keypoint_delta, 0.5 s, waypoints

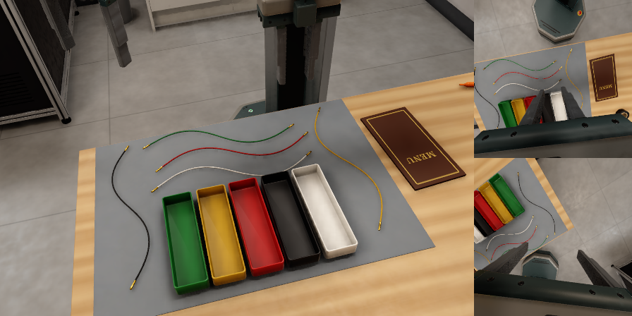R -290 409 659, 0 100 0, -88 0 47, 128. L 82 467 632, 1 100 0, 98 -1 19, 43. Camera 680, -4 74 67, 100 6 0

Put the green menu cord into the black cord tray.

R499500501500500499500501499 L370600545463501517534500481
